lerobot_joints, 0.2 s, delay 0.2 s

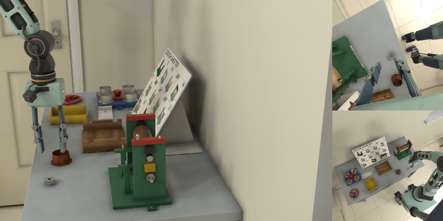R joints 40 19 20 131 -12 30 -92, 363 -129 126, 2 0 -100, -99 14 -2, 48. Torso joints 404. Base. Camera 477 -1395 658, 15 93 -33, 99 -16 -1
{"j1.pos": 39.9, "j2.pos": 19.1, "j3.pos": 20.1, "j4.pos": 131.5, "j5.pos": -12.0, "j6.pos": 29.8, "j7.pos": -92.4, "grip.pos": 35, "t1.pos": 403.9, "forward.pos": 0.0, "left.pos": 0.0, "turn_left.pos": 0.0}

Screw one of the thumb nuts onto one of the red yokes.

{"j1.pos": 35.1, "j2.pos": 25.7, "j3.pos": 15.8, "j4.pos": 134.7, "j5.pos": -19.3, "j6.pos": 21.0, "j7.pos": -89.4, "grip.pos": 35, "t1.pos": 404.0, "forward.pos": 0.0, "left.pos": 0.0, "turn_left.pos": 0.0}
